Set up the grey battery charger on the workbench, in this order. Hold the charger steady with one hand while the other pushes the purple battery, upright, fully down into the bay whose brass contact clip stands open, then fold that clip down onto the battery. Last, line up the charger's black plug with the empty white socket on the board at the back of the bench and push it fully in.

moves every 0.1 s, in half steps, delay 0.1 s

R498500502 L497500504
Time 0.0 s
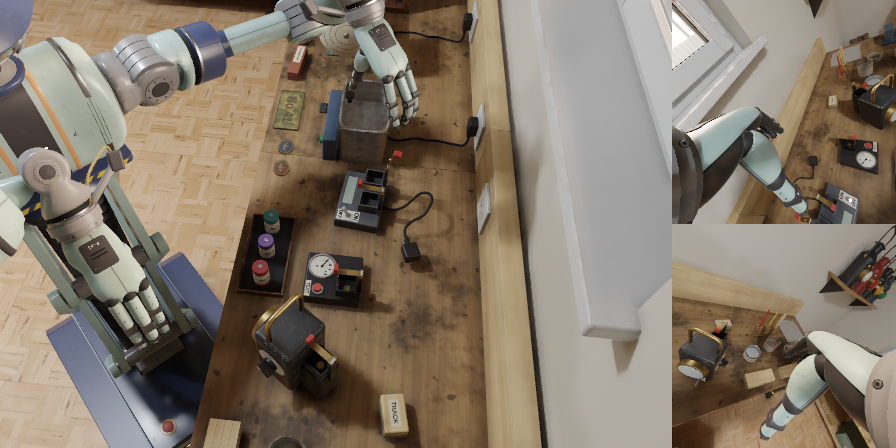C555 R436683342501600500563499422096t515488623i521606624m504606625r487607622e354644311 L521674434500600499436501577096t515512623i521394624m504394625r487393622e483683509

R497498504
Li501500500r500511501
Li502500500m501500500r500542494
Lm502500500r502564467
Li502500500r503552448
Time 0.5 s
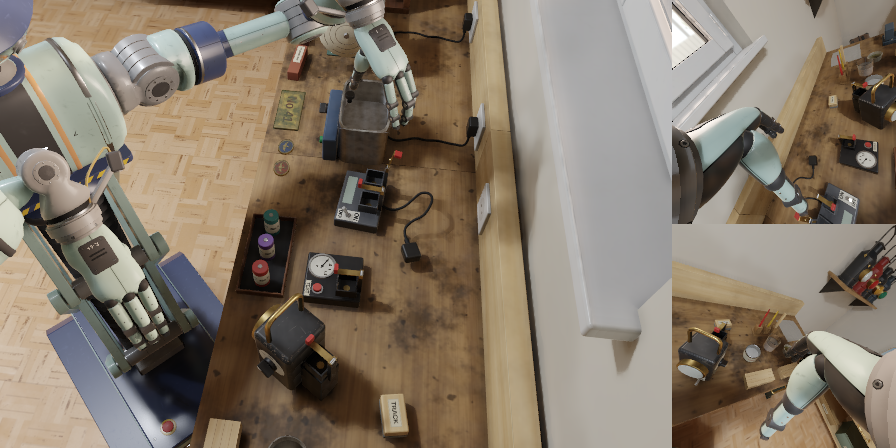C555 R435683342501600500563499422096t515488623i521606624m504606625r487607622e354644311 L521674434500600499436501577096t515512623i522395624m504394625r487421620e483684509

Lr503525455
Lr501504475
hold
Lr500499496
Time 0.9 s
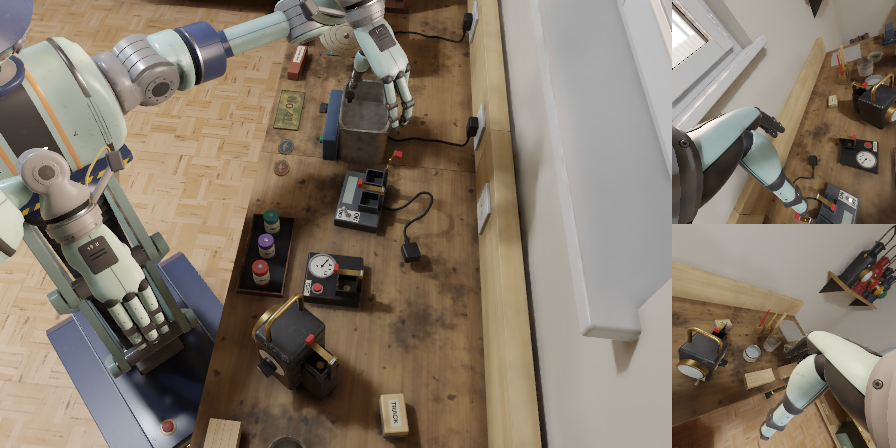C555 R435683342501600500563499422096t515488623i521606624m504606625r487607622e354644311 L521674434500600499436501577096t515512623i524395624m506394625r490460569e483684509

Rt507504501i500503499m500501500
Rt537527501i501509496m500509499r500504499
Rt558557487i503525486m500522495r499513495
Rt551582467i505531479m500539482r496528485
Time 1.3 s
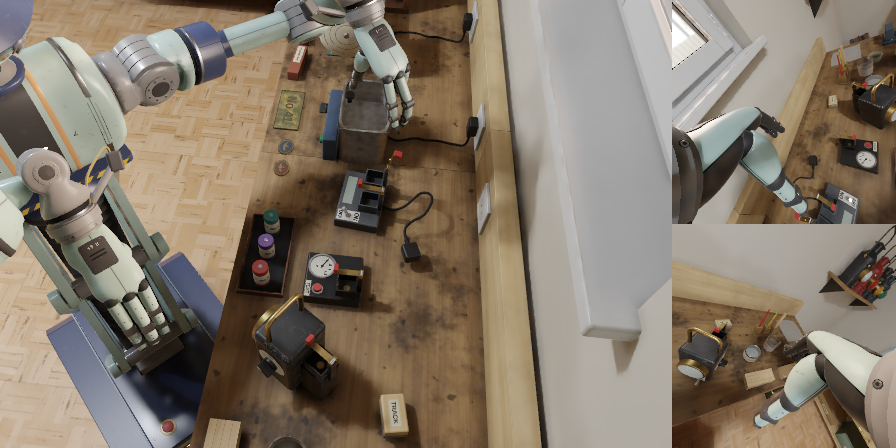C555 R435683342501600500563499422095t537501625i522610622m504612625r487609621e354644311 L521674434500600499436501577096t515512623i524395624m506394625r490459566e483684509

Rt512589453i505530475m500536479r495531480
Rt487563463i503515485
Rt479533481i501506493m501510491r498512489
Rt486511495i500503496
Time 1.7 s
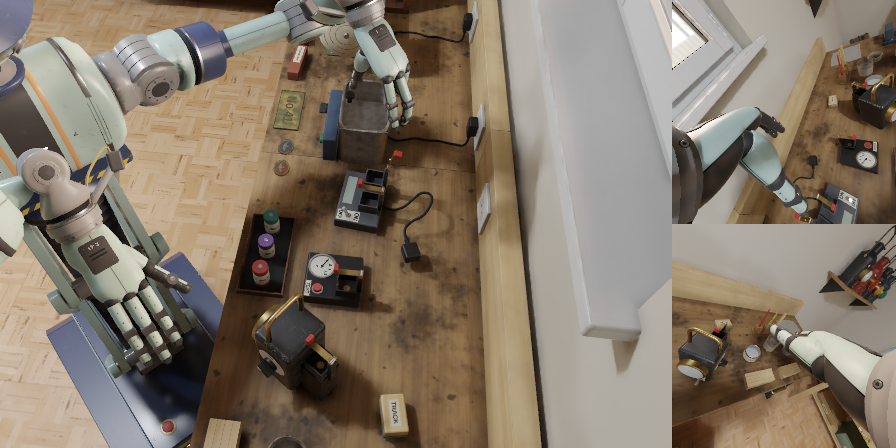C555 R435683342501600500563499422034t567596578i526640601m504651604r483641601e354644311 L521674434500600499436501577096t515512623i524395624m506394625r490459566e483684509

Rt492505498
R499492504 L497492504
R499478504e505492497 L497478504e502458498
R497462504e503474496 L495462503e502442498
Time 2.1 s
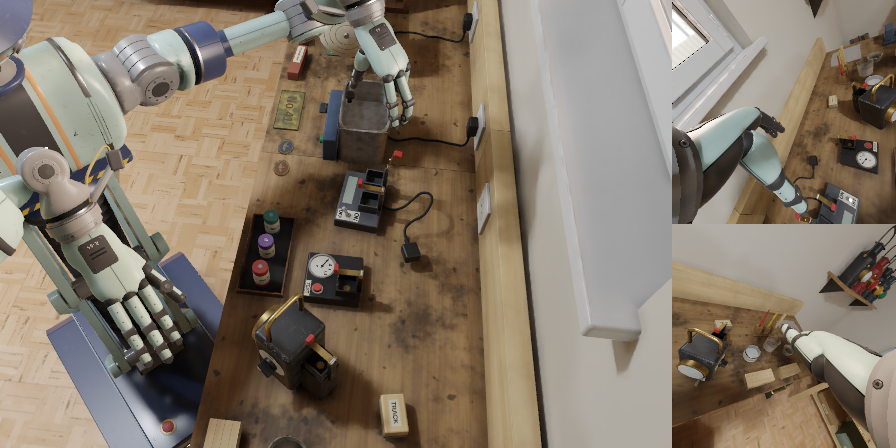C555 R436682342501600500563499422028t557603575i526640601m505654602r482645598e354644311 L521673434500600499436501577096t515512623i524395624m506394625r490459566e484683509

R497450504t501500500e503464496 L496450501e505432497
R495454503e503468496 L495452503e505434497
R497458504e505472497 L497458504e502438498
R498472502e505480493 L498472502e502448498
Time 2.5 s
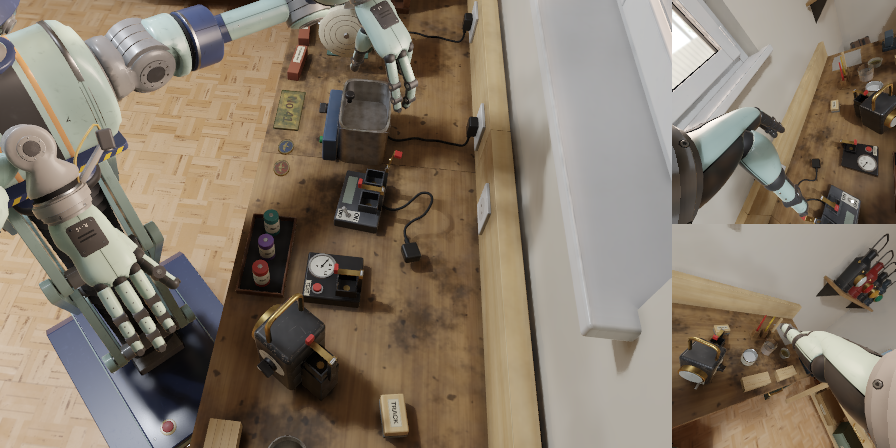C555 R435672342501600500563499422029t558603575i526640601m505654602r482645598e353634312 L521663434501600499436501577096t515512623i524395624m506394625r490459566e484674509

R500488502t498501500 Le502468498
hold
hold
Rt500500499
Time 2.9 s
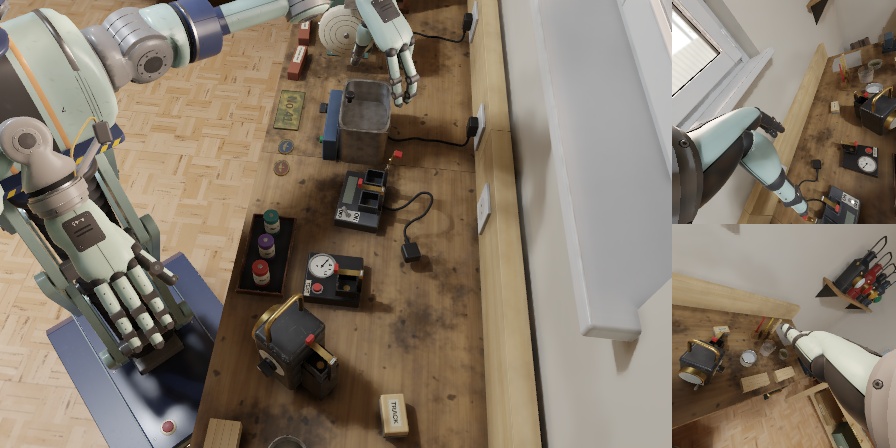C555 R435670342501600500563500422028t556604575i526640601m505654602r482645598e354630311 L521661434500600499436501577096t515512623i524395624m506394625r490459566e484671509

Rt501500500
Rt499500500 L493500503500502500500t500498501i500505501m500502500
Rt499500500 L484514498500512498500t500495501i500509501m500506500
R497498504t499500500 L471532493503526496500t500492501i500511501m500509500
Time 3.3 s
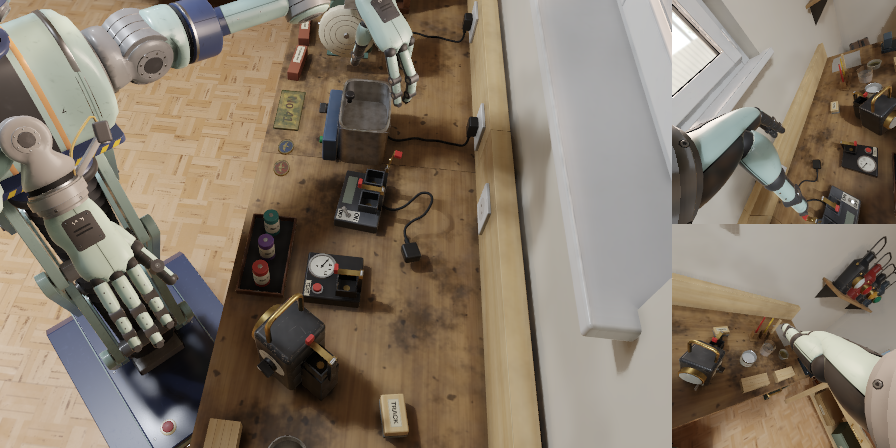C555 R435669342501600500563499422028t556604574i526640601m505654602r482645598e354631311 L521661434501600500437501578096t515511623i524398625m506395625r490459566e484671509

L455552487505542495500t500490501i500510500m500510500
L446564481503552492500t500489500i500510500m500511500
L442568481503554492500t500489500i500511500m500511500e489534504
L440570482503556492500t500489500i500505500m500511500e487532506
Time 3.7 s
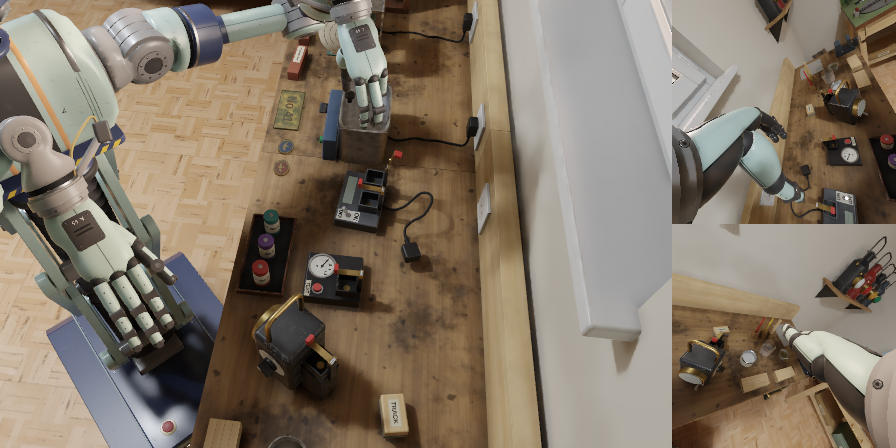C555 R435669342501600500563499422028t555604574i526640601m505654602r482645598e354631311 L512674430506600501465501594074t515499624i524411626m506408625r490459566e482681509

L440570482501556492500t500495500i500504500m500505500e485534506
L442572483499556492500t500495500i500502500m500505500
L444572483499556492500t500494500i500504500
L444572483497556491500t501475497i499513499m500513498r500500497
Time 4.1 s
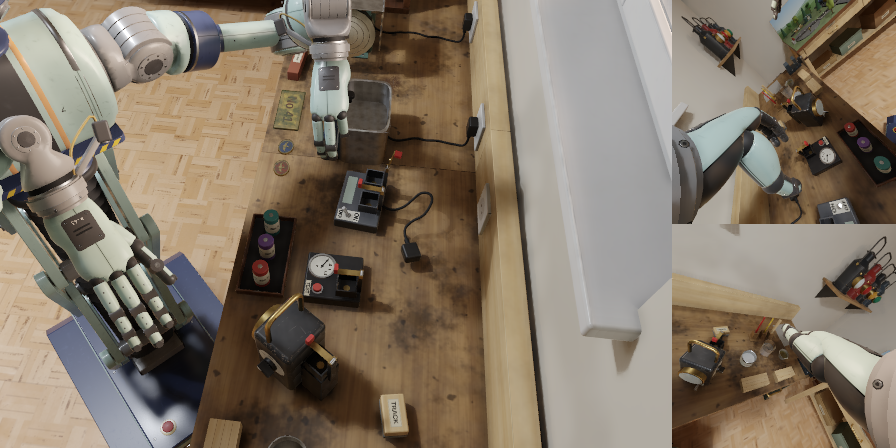C555 R435669342501600500563499422028t555604574i526640601m505654602r482645598e354630311 L500690425514599499507500600059t515491624i524417626m506416625r490459566e477693510

L444572483497556491500t500499500i500501500m500501500r500501500
L444570483495556491500i500497500
L444572485495556491500
L446572485493556493500
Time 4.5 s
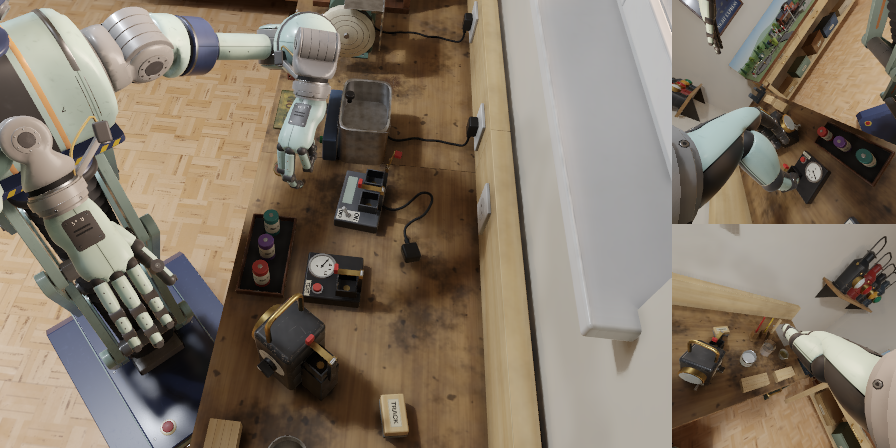C555 R435669342501600500563499422028t555604574i526640601m505654602r482645598e354630311 L489706420519598490547500588051t515485624i524419625m506419625r490460566e471703510

L448574486493556493500r500499500
L450574486493556493500
L454576487493556495500
L457576489490554496500
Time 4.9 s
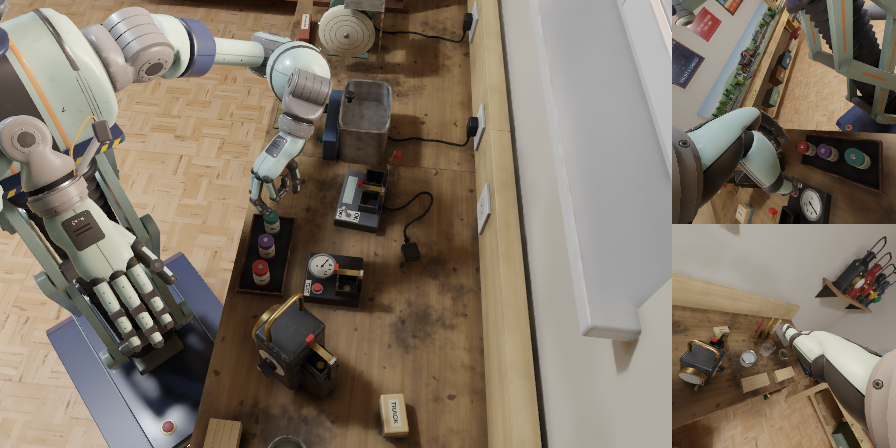C555 R435669342501600500563499422028t555604574i526641601m505654602r482645598e354630311 L478723416517596478580500561055t515488624i524418625m506418625r490460566e466710510

L465574492490548496500
L472568496492538497500
L484548499496522497500
L496526501498508500500
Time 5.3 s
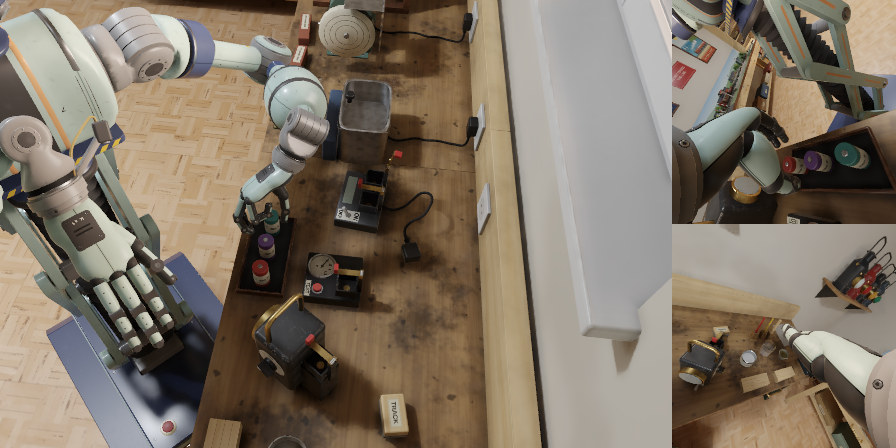C555 R435669342501600500563499422028t555604574i526641601m505654602r482645598e354630311 L471739413511594468595500532055t515488624i524418625m506418625r490459566e463713509

L499508504
hold
L497498504
hold
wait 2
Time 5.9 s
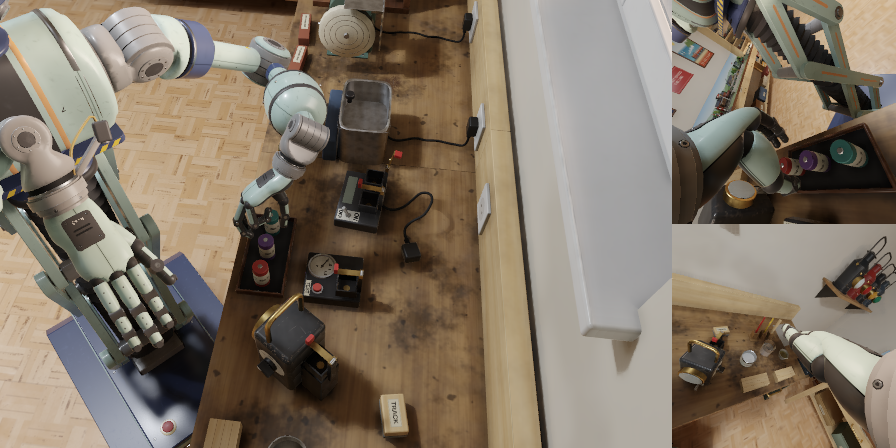C555 R435669342501600500563499422028t555604574i526641601m505654602r482645598e354630311 L471741413510594467595500530055t515488624i524418625m506418625r490459566e463714509

hold
L497498506
L497496506
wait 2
L497502504
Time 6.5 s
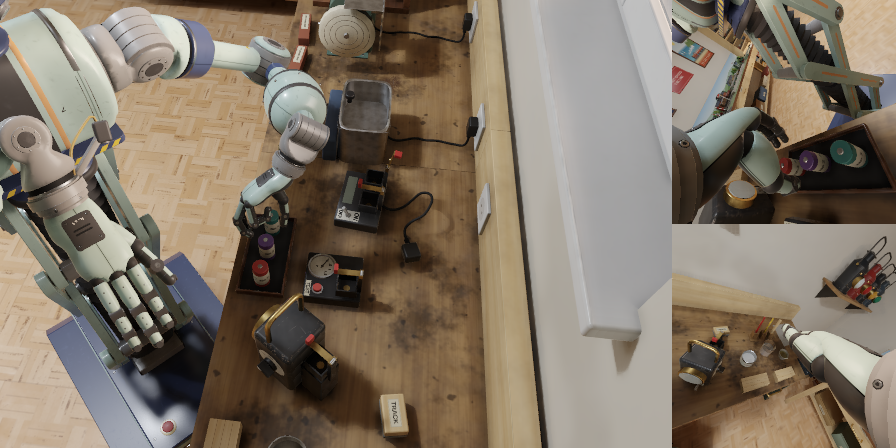C555 R435669342501600500563499422028t555604574i526641601m505654602r482645598e354630311 L471741413510594467595500531055t515488624i524418625m506418625r490459566e463713509

L493514503
L491526503
L489534502
L489536502
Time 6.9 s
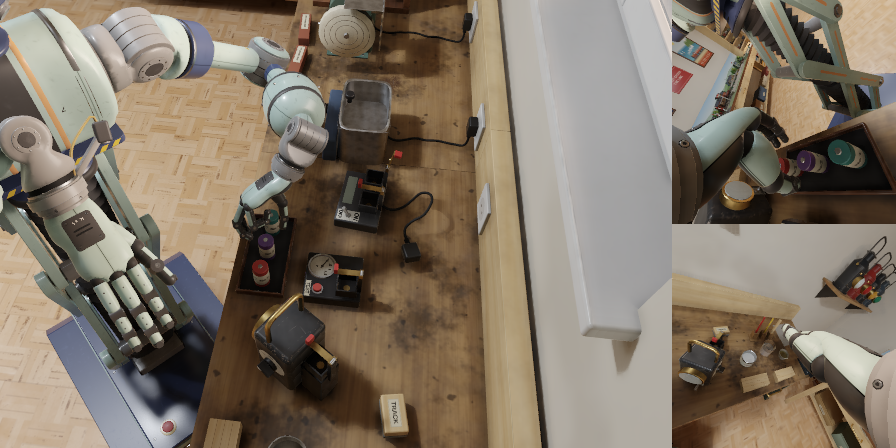C555 R435669342501600500563499422028t555604574i526641600m505654602r482645598e354630311 L470743413510594467595500530055t515488624i524418625m506418625r490459566e462714509

L493534503
L497532504t500498500i500502500m500502500
L499524504t500495500i500505500m500505500
L497514504
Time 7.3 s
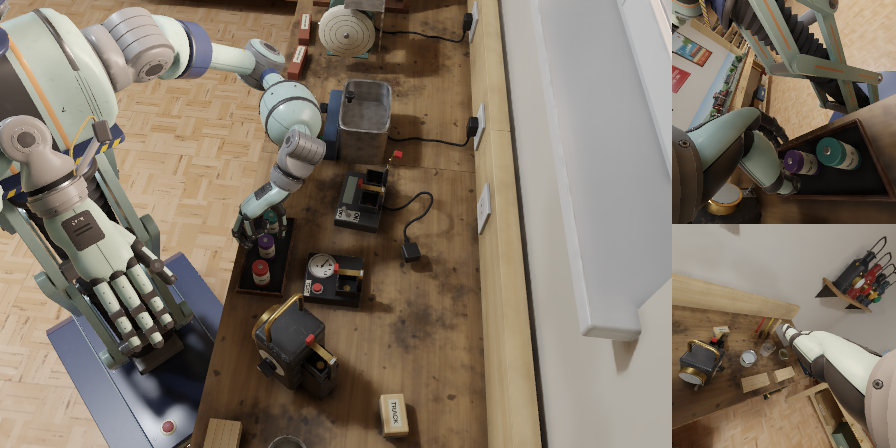C555 R435669342501600500563499422028t555604574i526641600m505654602r482645598e354630311 L469752413510594467595500530055t515488624i524418625m506418625r490459566e459716510

L497506504t500497500i500501500m500501500
Lt500488499i500505500m500505499r500500498
Lt500499500i500501500m500501500r500501500
Lt500493499i500505499m500505499r500500499
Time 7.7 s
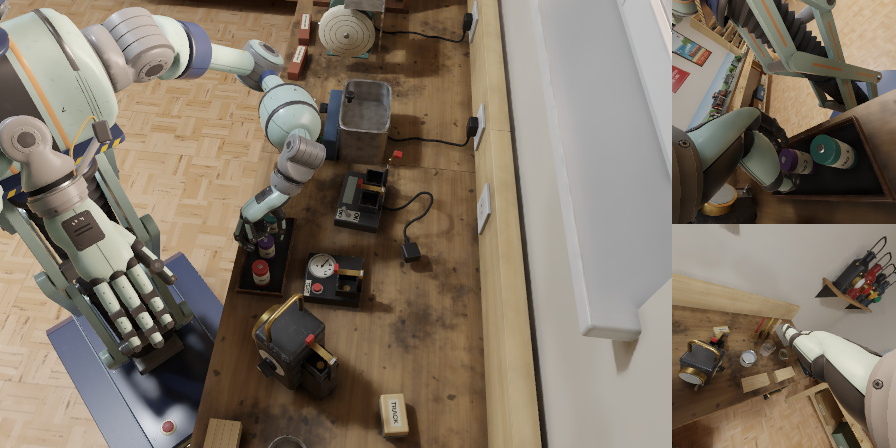C555 R435669342501600500563499422028t555604574i526641600m505654602r482645598e354630311 L469754413510594467595500530047t515484624i524422625m506422625r490459566e458717510

Lt501486497i499509498m500508498r500500497
Lt502475493i499514497m500514496
Lt502477493i499512498m500512497r500500497
Lt502479493i499513497m500512497r500500497
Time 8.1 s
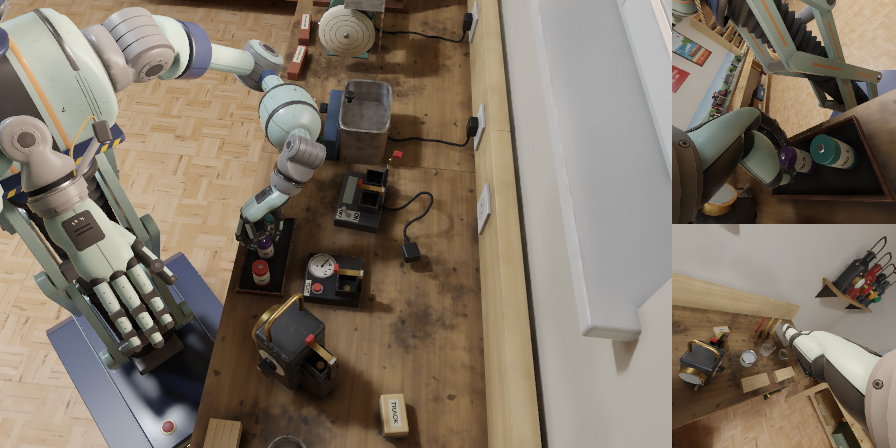C555 R435669342501600500563499422028t555604574i526641600m505654602r482645598e354630311 L469754413510594467595500530027t516472623i523430624m506430624r490460563e458717510

Lt502479493i499514497
Lt502478493m500512497r500500497
Lt502477492r500499497
Lt502476492i498513497
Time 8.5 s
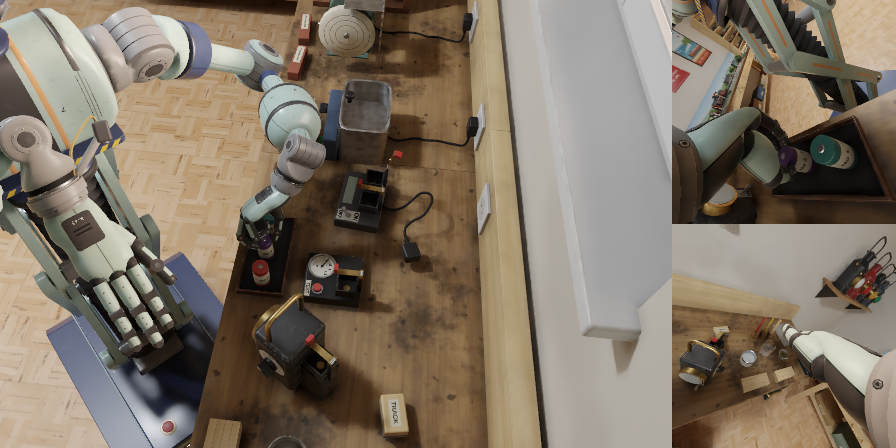C555 R435669342501600500563499422028t555604574i526641600m505654602r482645598e354630311 L469754413510594467595500530025t516472623i524431625m506432624r490460560e458717510

R499500506 L497496504
R505512521503496496500 L497482504r500499498
R512526540507490493500 L499462504500498500500
R521540562512486490500 L505438509500492500500
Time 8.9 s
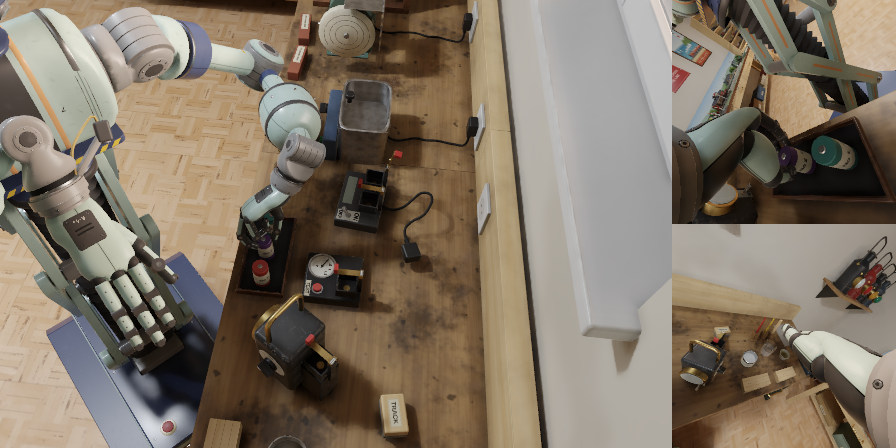C555 R436671343502600501564499423028t555604574i526641600m505654602r482645598e354631311 L469752413510594468595500530025t516472623i524431625m506432625r490458557e459716510

R526554577514482488500 L510424514500486500500
R531560586516480488500 L521424523500482500500
R531560586518480489500 L533430534498476500500
R531560586518480489500 L546442542500474500500
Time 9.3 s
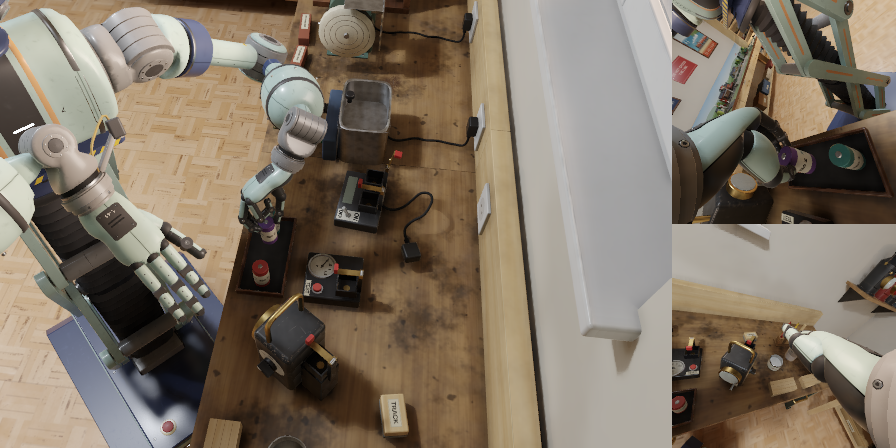C555 R442682359509599511573501432029t555604574i526641600m505654602r482645598e362639311 L472738416514594469592500539025t516472623i524431625m506432625r490458556e461713512

R531560586518480489500 L552452545500474500500
R531562584520480489500 L555462547500474500500
R532562582520480491500 L559468550500474500500
R532562582520480491500 L559472552500474500500
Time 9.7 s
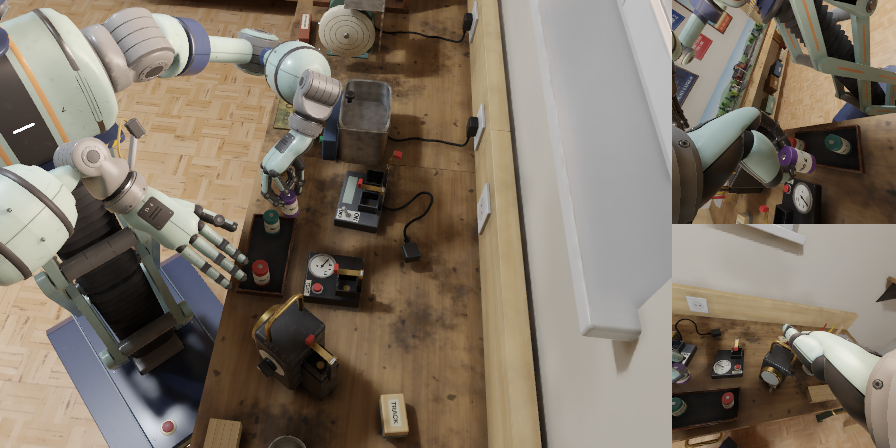C555 R449693375513596524582503443029t555604574i526641600m505654602r482645598e372651314 L482728424519594471583500555025t516472623i524431625m506432625r490458556e457712515

R532562582520480491500 L561476552500474500500
R532564582519480493500 L563480552500474498500
R532564582521480493500 L563486552500474498500
R534564582521482495500 L562492554500474500500
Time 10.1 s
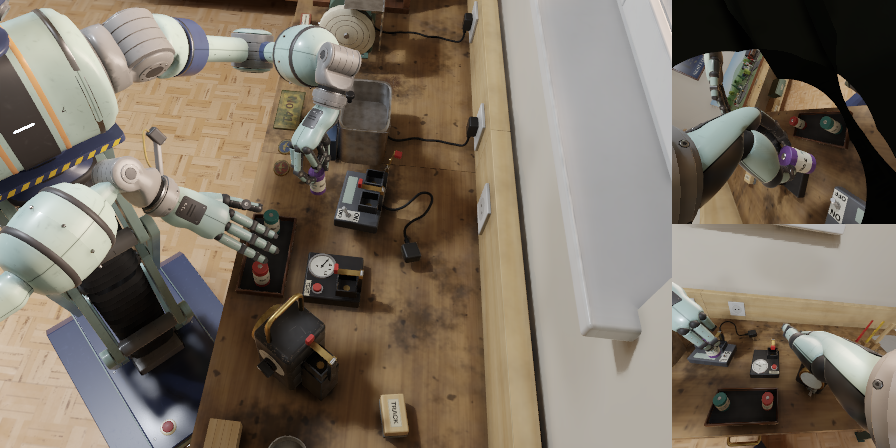C555 R458709395513590542591506459029t555604574i526641600m505654602r482645598e380666319 L498722436525594476569500572025t516472623i524431625m506432625r490458556e454712517

R534564580521482495500i501502497 L562496554500474500500
R534566580521480495500e516588539 L565500553502474498500
R534568578521480497500e511598546 L563508552502474498500
R535568576521480497500e514586555 L559520550500474500500
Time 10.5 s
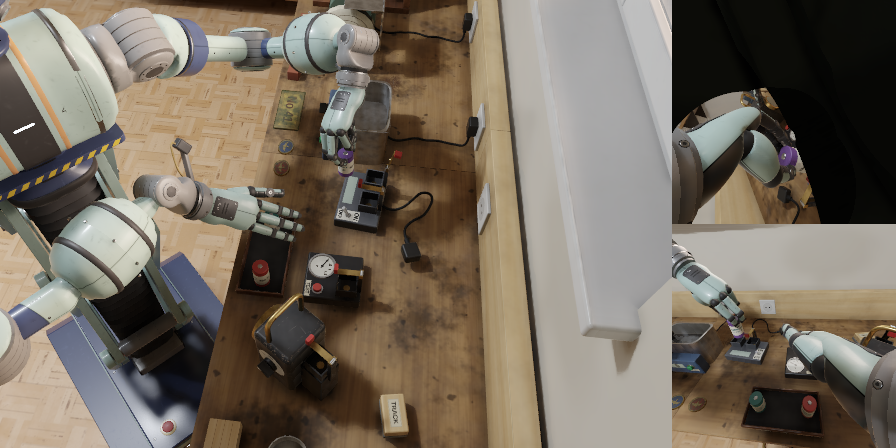C555 R465723414508582557596508474028t555604574i527641600m505654602r482645598e386683328 L513721448529594481553500585025t516472623i524431625m506432625r490458556e454712518

R535568576520482499500e510582562 L555532547500474500500
R537572575520482499500e507584572 L543548537500476498500
R535576570520482499500e508572576 L528556527500478498500
R530574551516486501500e510544564 L514546514500486498500
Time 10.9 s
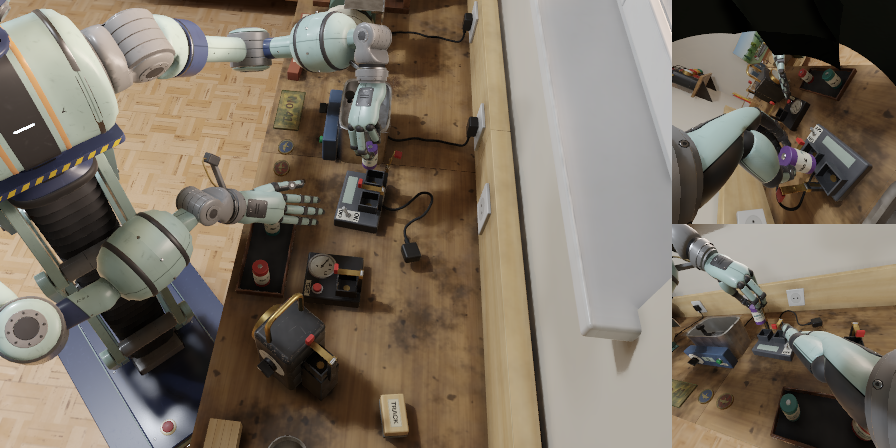C555 R472736429500573568599511489028t555604574i527641601m505654602r482645598e390702343 L524727457531594487538500592025t516472623i524431625m506432625r490458556e452713518

R526566528512490500500e505536556 L503530507500494498500
R517546511e498530540 L498514502500498500500
R506528503e496522524
R500510502e498510512
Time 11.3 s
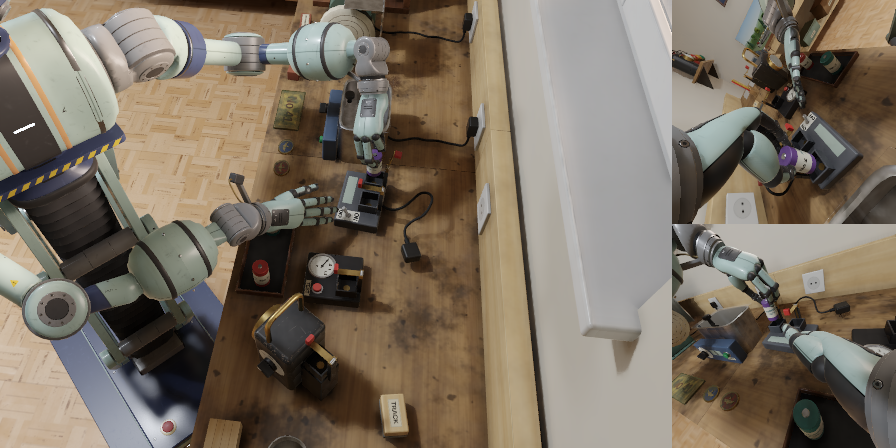C555 R479751439492565576599511501028t555604574i527641601m505654602r482645598e391711355 L527737460533594490530500596025t516472623i524431625m506432625r490458556e450716517

hold
R496498501
hold
hold
Lt503476492m500511496r499499500
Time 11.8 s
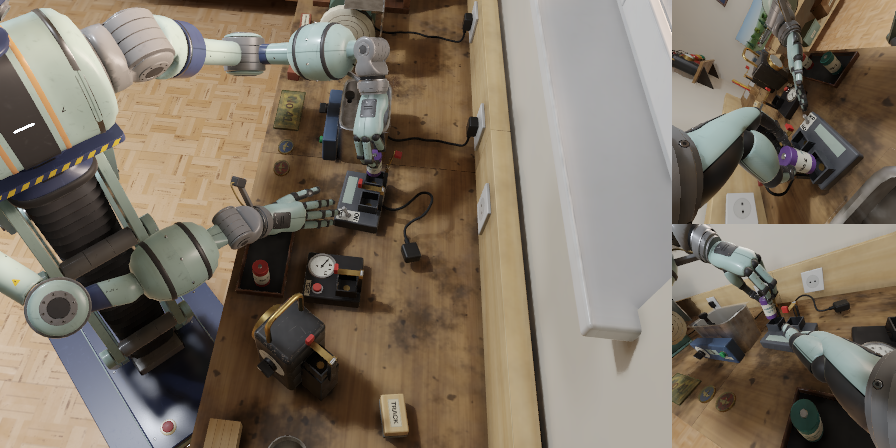C555 R480753438493565576599511500028t555604574i527641601m505654602r482645598e390713356 L527737460533594490530500596025t516472623i524431625m506432625r490458556e450715517

hold
hold
hold
R493496505
hold
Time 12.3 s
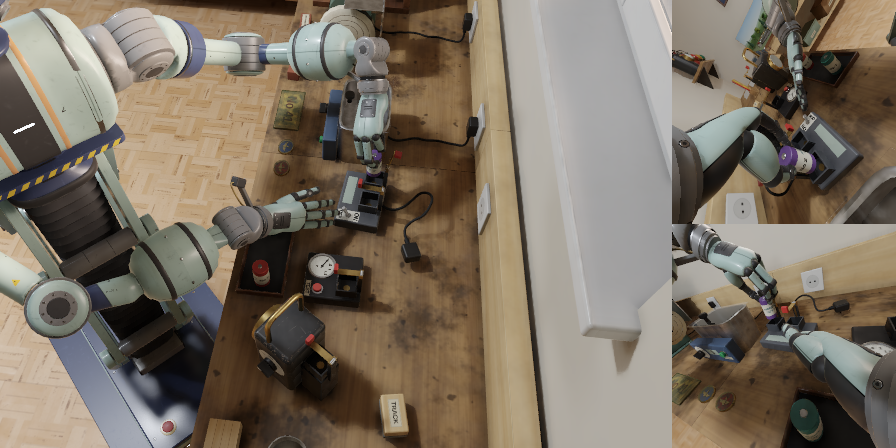C555 R480753438493565576599511500028t555604574i527641601m505654602r482645598e390713356 L527737460533594490530500596025t516472624i524431625m506432625r489457556e450715517

hold
hold
R497506508500500502500 L502504502498500502500
R498514512 L503510505495500503500
R500518514 L503512505495500505500
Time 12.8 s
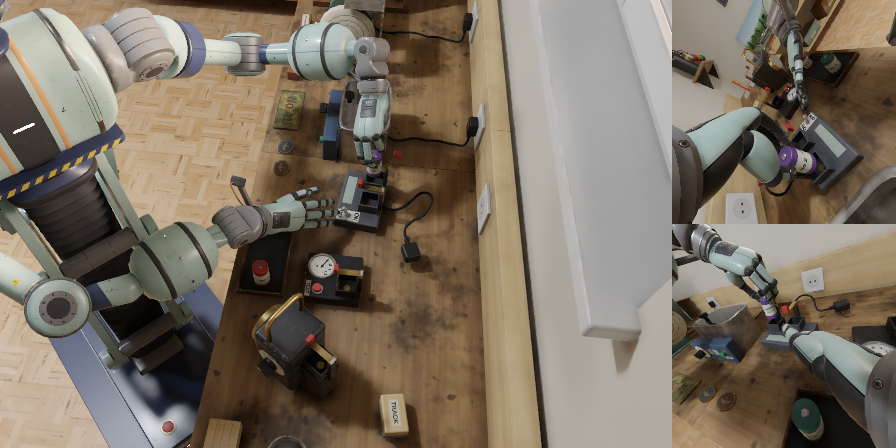C555 R480753439493565576599511500028t555604574i527641601m505654602r482645598e390713357 L527737460532594489530501596025t516472624i524431625m506432625r489457556e450716517

R500518510 L503510505495500505500
R497514508 L502506502497500504500
R495510503 L500504502
R494506501m499501499 L498500502500500502500
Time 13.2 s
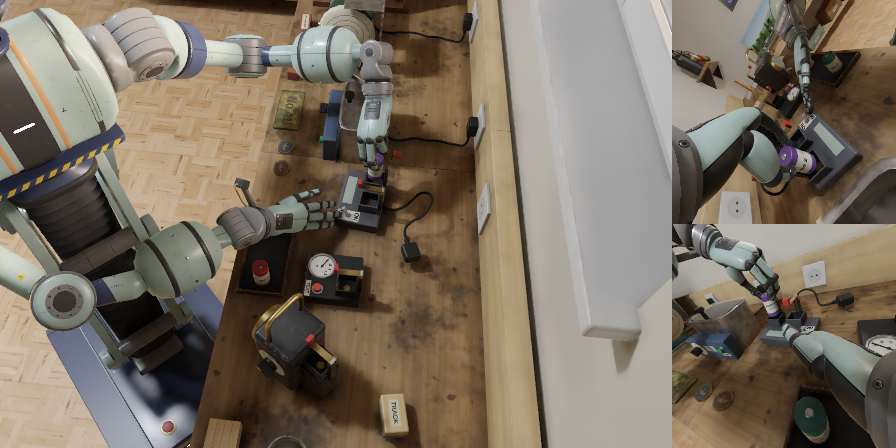C555 R481757441492565576599512500028t555604574i527641601m505654602r482645598e391714360 L529740460529595487529505595025t516472624i524431625m506432625r489457556e451716516

R493506503 L498498502
Rm497501499
Rm497499501
Rm496498501
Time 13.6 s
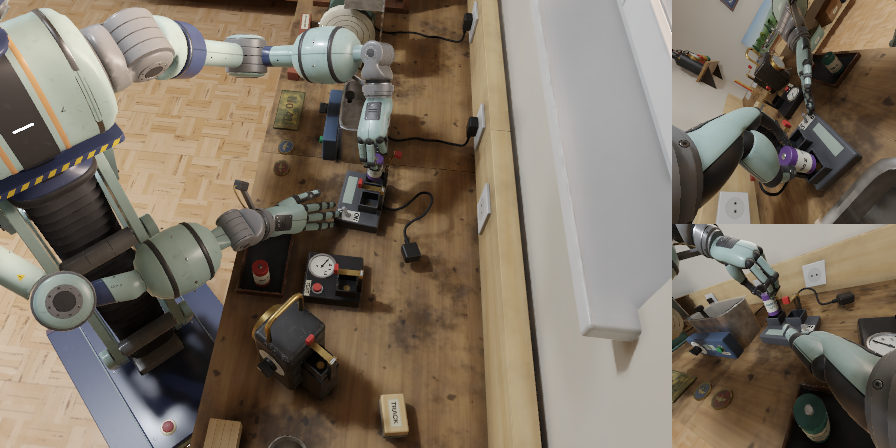C555 R481759441493565576599511500029t555604574i527641601m507656600r482645598e390715360 L529740460528595487529505595025t516472624i524431625m506432625r489457556e451716516

hold
Rm495498502
Rm495498502
Rm494497503
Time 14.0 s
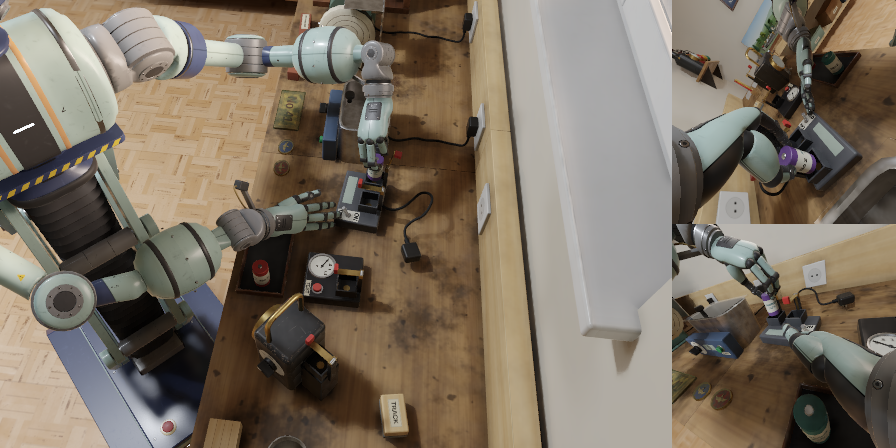C555 R481759441493565576599510500029t555604574i527641600m506655599r482645598e390715360 L529740460528595487529505595025t516472624i524431625m506432625r489457556e451716516

L498498500
hold
Rm494498502
hold
Rm494498503
hold
R494504499m494497504
Rm494495506
Rm494494507
hold
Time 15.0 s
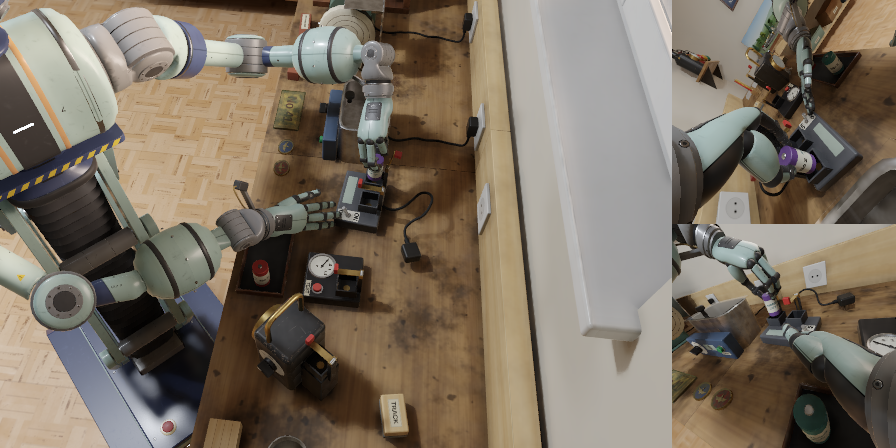C555 R481759441493565576600510500029t555604574i527641600m505655600r482645598e390715360 L529740460528595487529505595025t516472624i524431625m506432625r489457556e451716516

hold
L498500502
L495504503
L495508503
Rm493495505 L498510502
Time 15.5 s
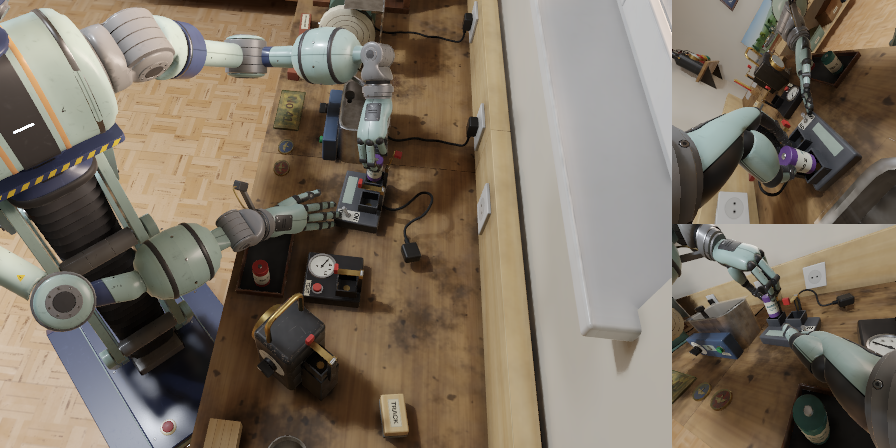C555 R481758441494565576600509500029t555604574i527641600m505654601r482645598e390715360 L528741460528595487529505595025t516472624i524431625m506432625r489457556e451716516

L500510502
L500510502
Rm493494506 L498510502
R493506503 L498508502t504477492i497514496m500511495
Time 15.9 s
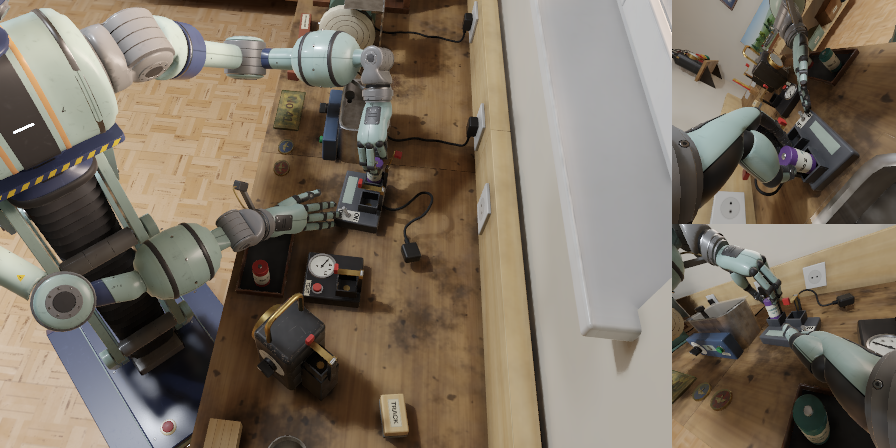C555 R481758441494565576600509500029t555604574i527641600m505654601r482645598e390715360 L529744460528595487529505595025t516472624i524431625m506432625r489457556e450717516

L498508502
R494504501m493494506 L498510502
R494504501m493493506 L498510502
L500510500
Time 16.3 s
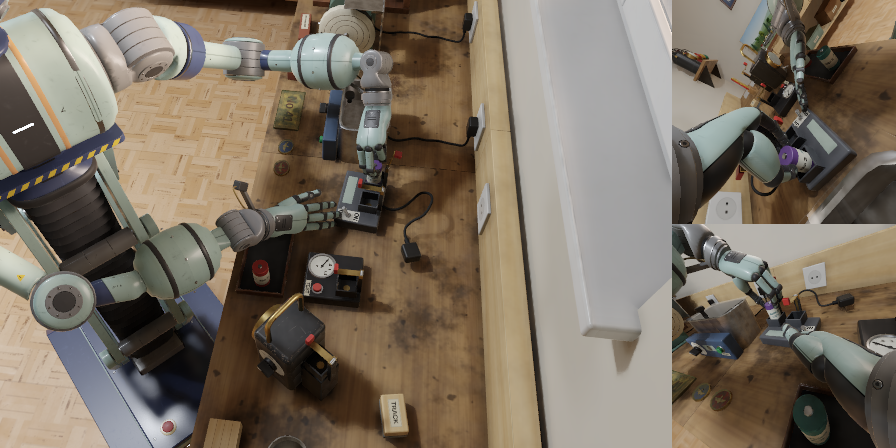C555 R481758441494565576600509500028t555604574i527641600m505654602r482645598e390715360 L528746460528595487529505595025t518472624i523431625m506433624r489457556e450717515

L498510500t500476492m499510497
Rm492494506 L498510502
R491506503 L498510502
L497514504
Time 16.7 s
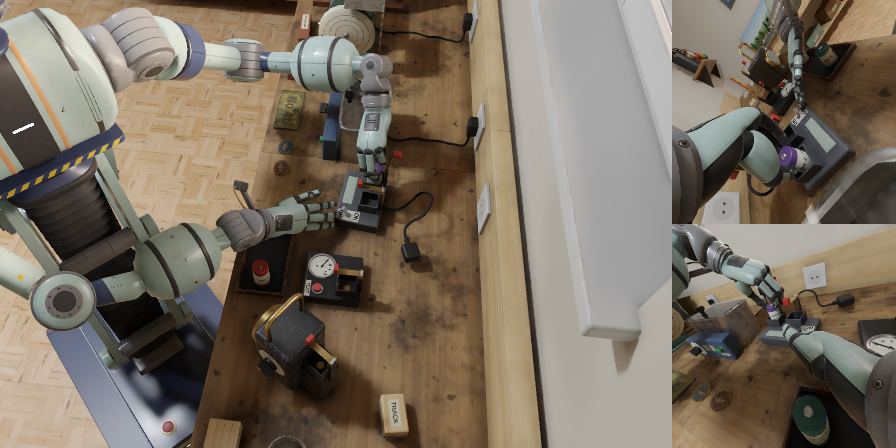C555 R481758441494565576600509500028t555604574i527641600m505653601r482645598e390715360 L529748460528595487529505595025t516472624i523431625m505433624r489457556e449718515

Rm492493507 L499498504500500500500
Rm492492508
L500500502
Rm492492509
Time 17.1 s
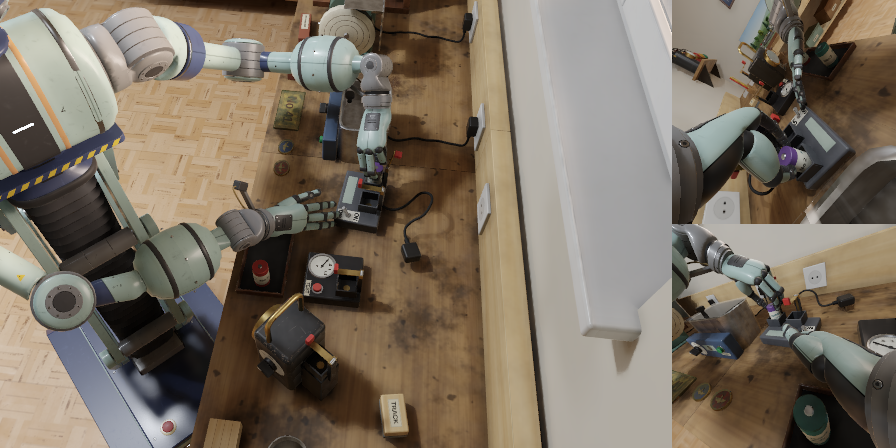C555 R481758441494565576600509500028t555604574i527641600m505653602r482645598e390715360 L529748460528595487529505595025t516472624i523431625m505433624r489457556e449718515

hold
Rm492493507
Lt501480493i499512497m501509496
Rm492492507 L498500502t500491498i500505499m500504499
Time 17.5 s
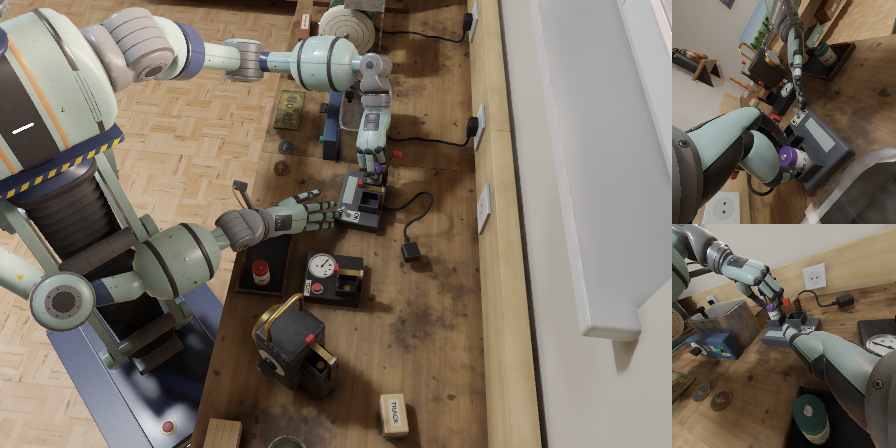C555 R481758441494565576600509500028t555604574i527641600m504653603r482645598e390715360 L529748460528595487529504595025t516472624i523431625m505433624r489457556e449718515

Rm492493506 Lt500501500i500499500m499500500
Lm499499500
Rm492494506 Lm500499500
Lt501500500i500499500
Lt500502500i500498500m500498500
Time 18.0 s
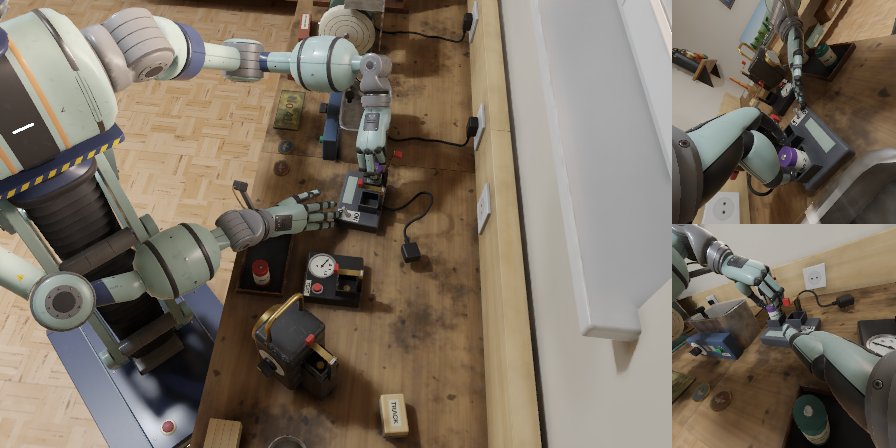C555 R481758441494565576600509500028t555604574i527641600m504653602r482645598e390715360 L528748460528595487529505595029t516474624i523430625m505431625r489457556e449718515

Lt500507500i500494500m500494500r500501502
Lt499507500m501493500r500501505
Li501497500m501496500
Lt499502500i501501500r500501505
Ri500502497 L500490502r501501505
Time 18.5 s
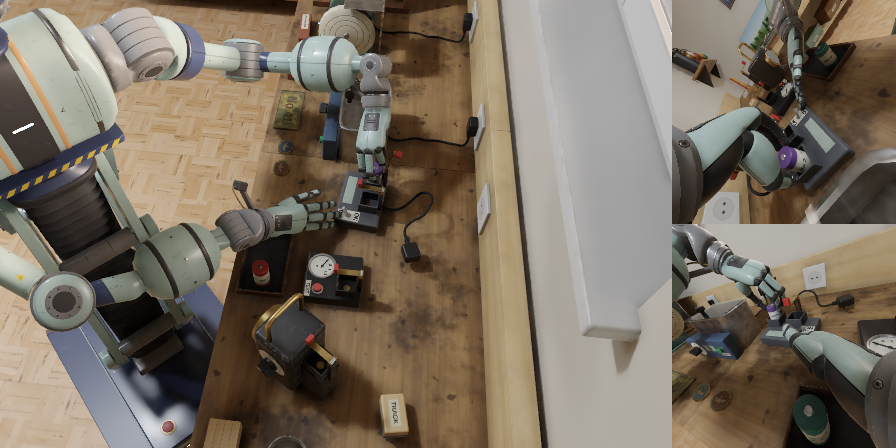C555 R481758441494565576600509500028t555604574i527641600m504653602r482645598e390715360 L528748460528595487529505595041t516480624i523424625m505425625r489458559e449718515

L500476502t500499500i500501500r501502505
L503456505504496503500t500495500i500503500m500504500
L509438507507490505500t500492500i500506500m500507500
L515426510513486506500t500489500i500509500m500510500
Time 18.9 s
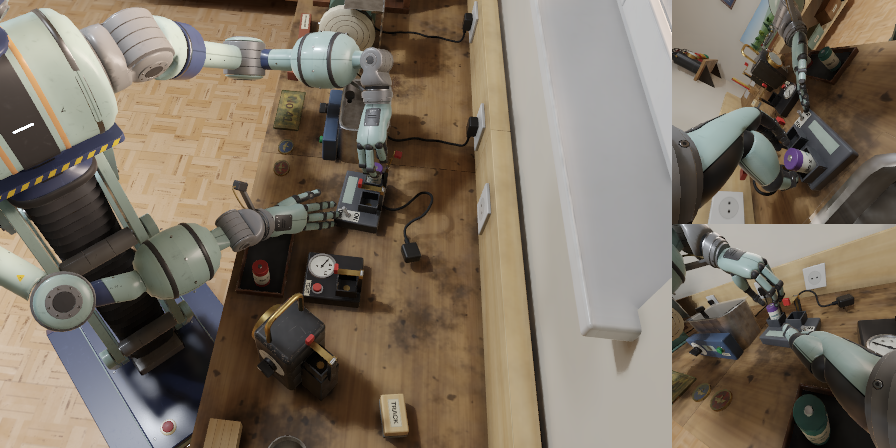C555 R481758441494565576600509500028t555604574i527641600m504653602r482645598e390715360 L529743460528595488528504596040t515480624i524426625m506425625r490460565e451716516

L519424511517484509500t500490500i500511500m500511500
L536436504520482511500t500497500i500502500m500501500
L558456493522480512500t500503500i500500501m501500500
L569480487515486508500t500501500i500501500m500501500
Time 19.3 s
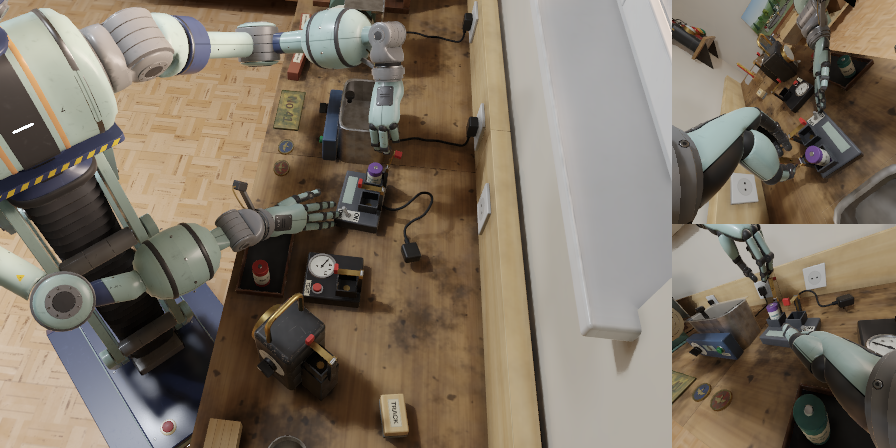C555 R481758441494565576600509500028t555604574i527641600m504653602r482645598e390715360 L534727462522597503517493598018t515469624i524436625m506436625r490460566e461706517

L565502486506494503500i500501500m500501500
L539522494t501488497i499506498m500505498r500499499
L510536502t500499500i500503500m500501500r500500501
L479530507t500500501i500501500m500500501r500500501
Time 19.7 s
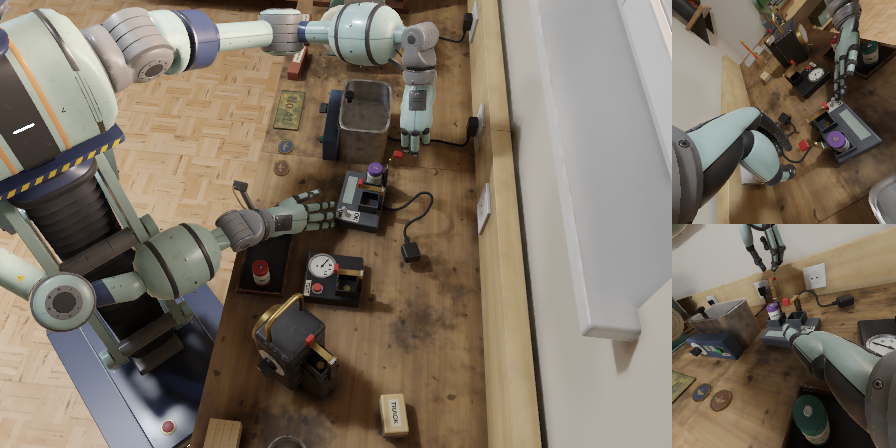C555 R481758441494565576600509500028t555604574i527641600m504653602r482645598e390715360 L546726459518598512510486599020t515471624i524436625m506436625r490460566e472696513

Rm492494506 L458514510t500495499i500503499m500503499r500500499e484510510
L450508510t500503501i500500501m500500501r499500500
L452510511t500501500i500499500
Rm492494505 L458514512t500493498i500503499m500503499r500500499
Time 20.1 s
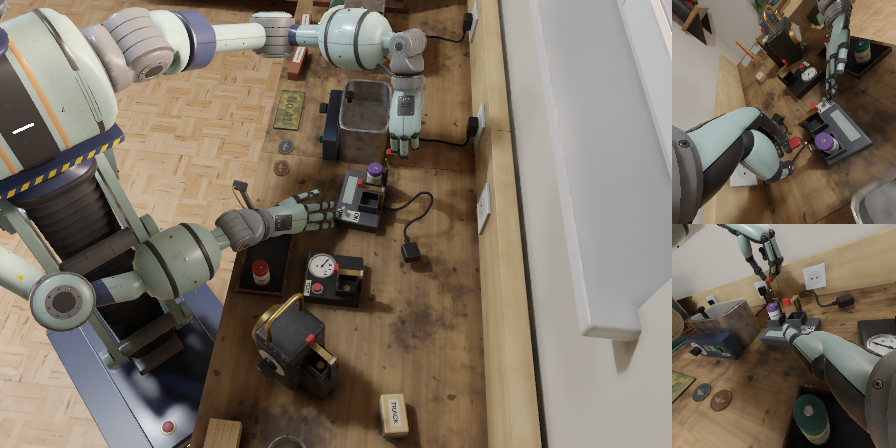C555 R481758441494565576600509500028t555604574i527641600m504653602r482645598e390715360 L540731461518598511510486599010t516465623i523440625m506439624r490460565e466701516

L462520510t500500501i500499500m500501500r501500500
L468524507i500499501
L475526506r500500501
Rm493493507 L481522505
